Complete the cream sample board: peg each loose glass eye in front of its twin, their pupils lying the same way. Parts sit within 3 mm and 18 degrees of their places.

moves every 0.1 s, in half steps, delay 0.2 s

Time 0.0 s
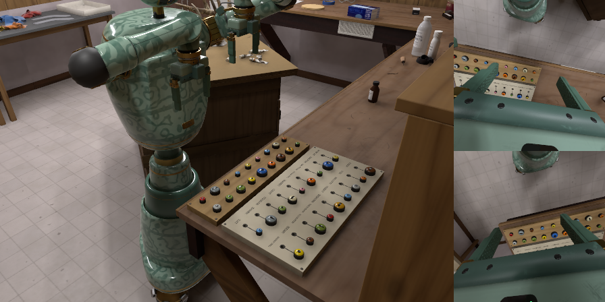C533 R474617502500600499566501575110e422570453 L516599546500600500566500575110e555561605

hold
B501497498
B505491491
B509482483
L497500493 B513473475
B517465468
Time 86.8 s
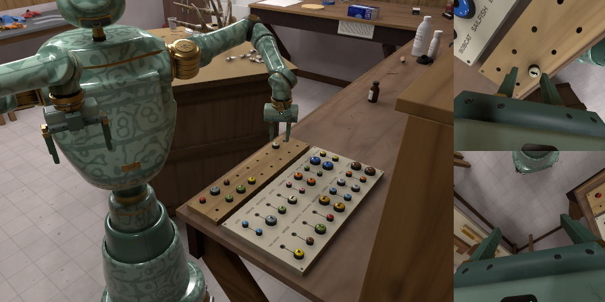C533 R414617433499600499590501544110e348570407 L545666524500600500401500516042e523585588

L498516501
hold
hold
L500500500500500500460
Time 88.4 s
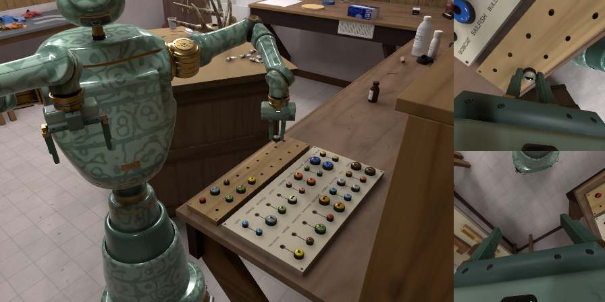C533 R414617433499600499590501545110e348570407 L542663521500600500401500512025e524585588

L491498417498464501500
L493498417499466498500
L493498415499466498500
L493500415500466500500
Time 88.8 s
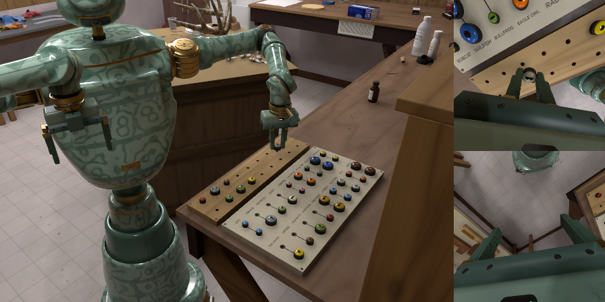C533 R414617433499600499590501545110e348570407 L541661502500600500402500482025e534590575

L493498415500466500500
L493498415500466500500
L491498416500464500500
L493498417499464498500
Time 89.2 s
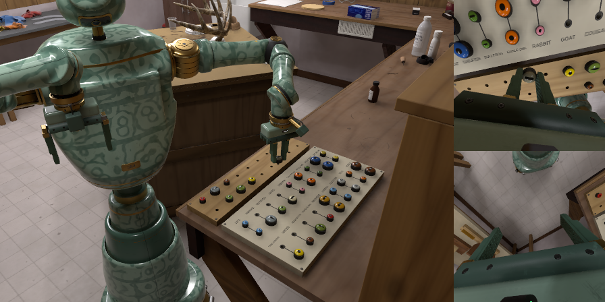C533 R414617433499600499590501545110e348570407 L539661484500600501410500457025e542596558

L493502421497466499500
L493510428497466499500
L495520444500468500500e500512444
L497528465500472500500
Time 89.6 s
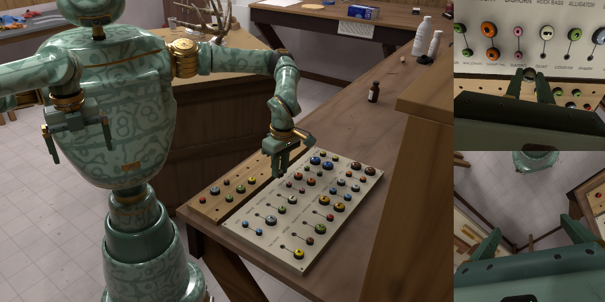C533 R414617433499600499590501545110e348570407 L537662466500600500424500435025e544601540

L499528481499482498500
L500524496
L500514500
hold
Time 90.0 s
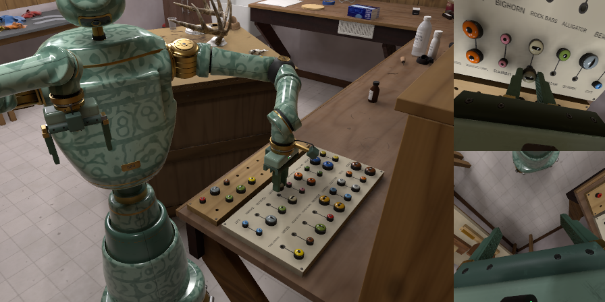C533 R414617433499600499590501545110e348570407 L537668459500600501436500423025e544604531

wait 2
L501500502
L500504500
L500506500
L500508500
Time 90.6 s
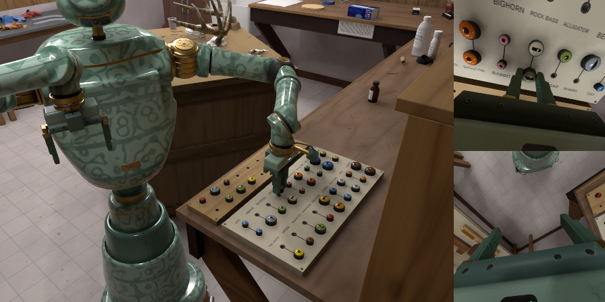C533 R414617433499600499590501545110e348570407 L537669459500600500436500423025e544605531

L500510500
L500512500
L500512500
L502510499
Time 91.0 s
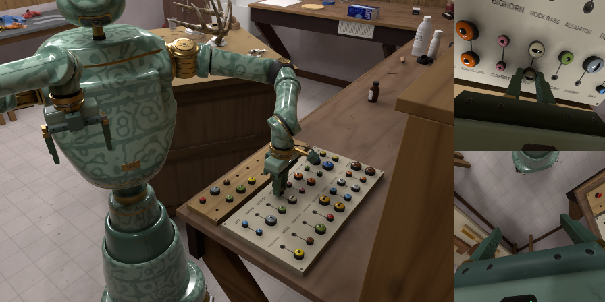C533 R414617433499600499590501545110e348570407 L537671459500600501436500423025e544606530

L502508499
hold
hold
hold
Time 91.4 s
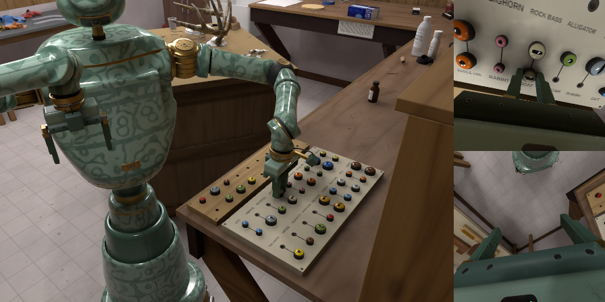C533 R414617433499600499590501545110e348570407 L537673459500600501436500423025e544607530

L500500500498500501514
hold
L500500500
hold
L500494500
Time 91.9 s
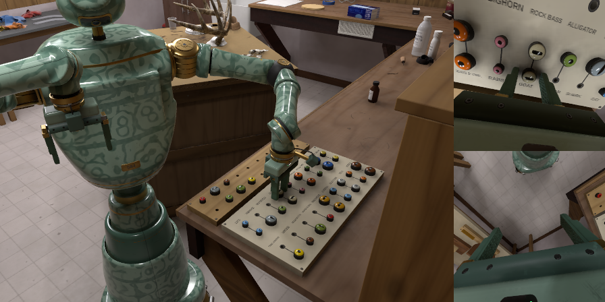C533 R414617433499600499590501545110e348570407 L537674459499600500436499423039e544607530

L500482500
L495472504
L486466514
L472466526
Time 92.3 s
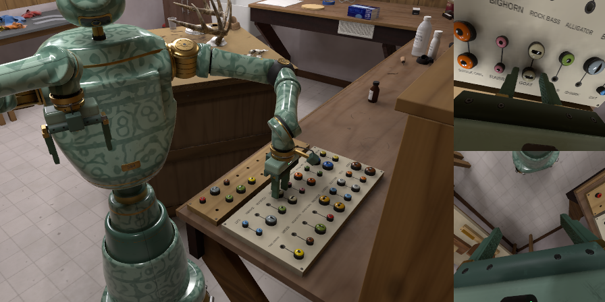C533 R414618433499600499590501545110e348570407 L537671459500600500436499423039e544606530

L453474540502502499500
L441488551
L436504555
L441518551
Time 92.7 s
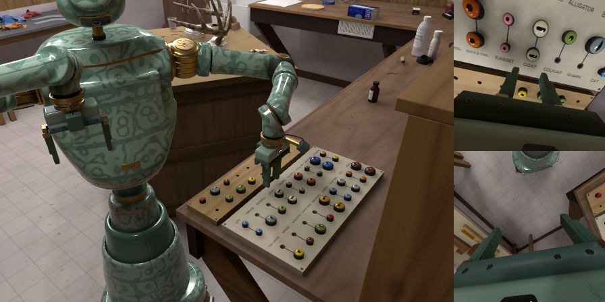C533 R414617433499600499590501545110e348570407 L530665465500600500436500423039e544604535

L457528538
L475534523
L489530511
L495522504
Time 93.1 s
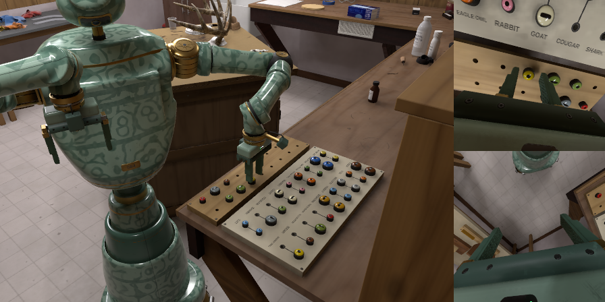C533 R414617433499600499590501545110e348570407 L519669474500600500436500423039e544604542

L498510501
hold
hold
L500500500500500500461
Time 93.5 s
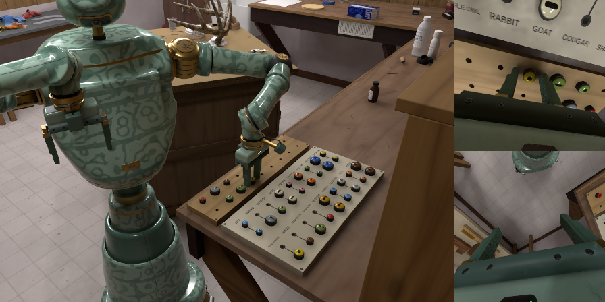C533 R414617433499600499590501545110e348570407 L518673475500600500436500423039e544606542

hold
hold
hold
L498492501
L498476501
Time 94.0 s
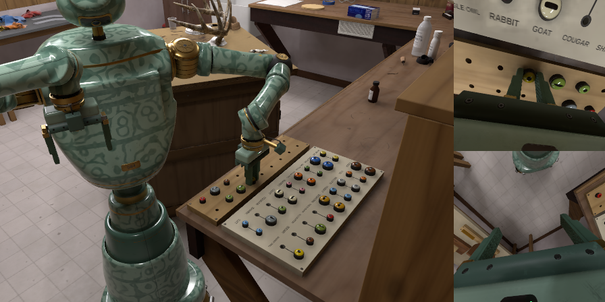C533 R414617433499600499590501545110e348570407 L518673475500600500436500423023e544606542

L500462496
L502456484
L507458467
L512468444
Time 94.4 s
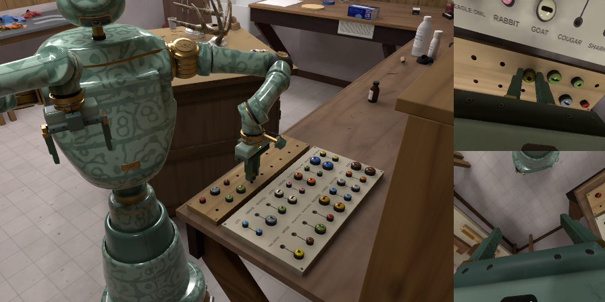C533 R414617433499600499590501545110e348570407 L518668474500600500436500423023e544604542

L517478423
L521490410
L520496404
L522498401
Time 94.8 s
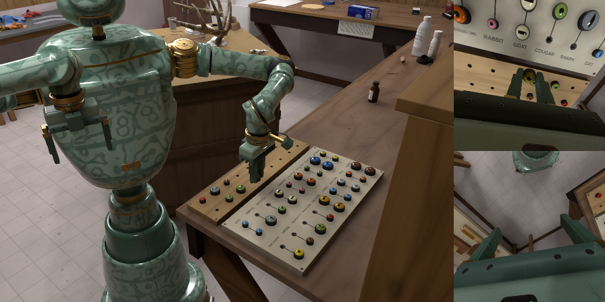C533 R414617433499600499590501545110e348570407 L521662461499600501436500423023e544604532

L523498401
L523500401
L522498401
L522498401
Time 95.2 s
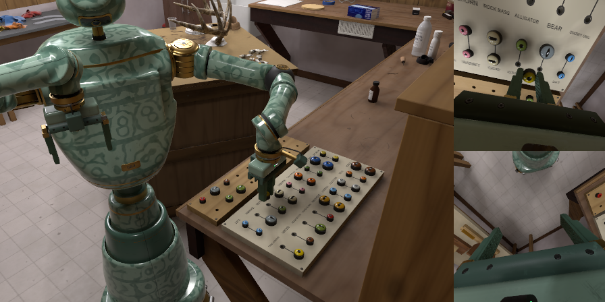C533 R414617433499600499590501545110e348570407 L526662440499600501436500423023e541605513

L523502405
L521508412496500500500
L518516426
L514524447
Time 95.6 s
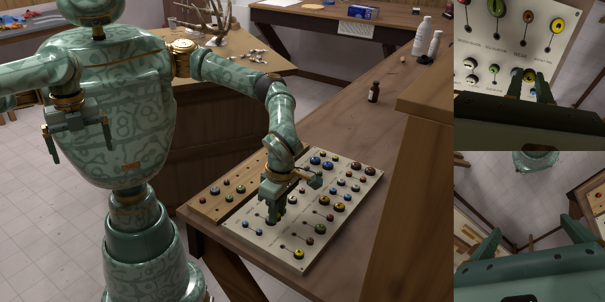C533 R414617433499600499590501545110e348570407 L531662419499600501436501423023e532604493

L509528469
L503526486
L501520497
L501510502
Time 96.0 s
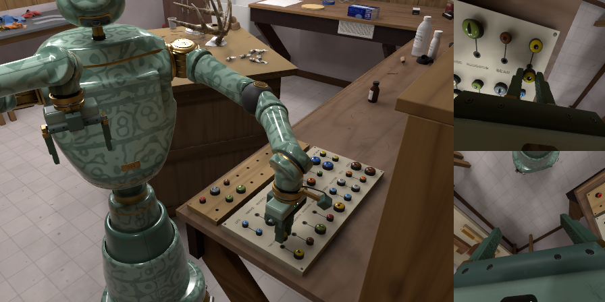C533 R414618433499600499590501545110e348570407 L533667409499600500436500423023e522605481

hold
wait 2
L503502501
L504504500
hold
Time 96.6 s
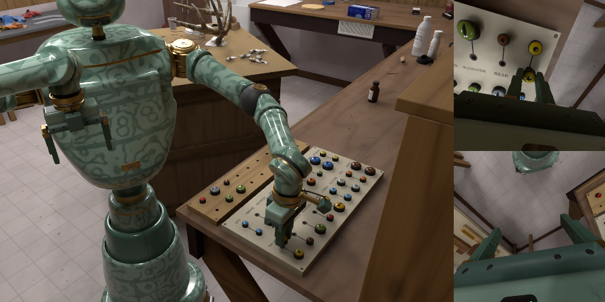C533 R414618433499600499590501545110e348570407 L533669409499600500436500423023e521606480

hold
L501502502
L501508502
L501510502
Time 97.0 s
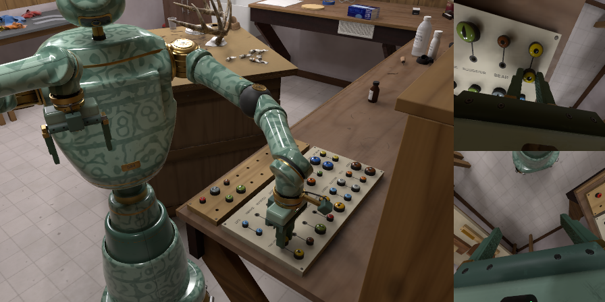C533 R414618433499600499590501545110e348570407 L533670409499600500436500423023e521607480

L498510501
L500514500
L500518500
L500500500
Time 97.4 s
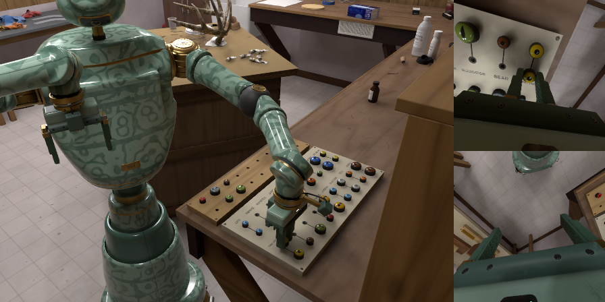C533 R414617433499600499590501545110e348570407 L534671409500600500436499423023e520607480

hold
hold
hold
hold
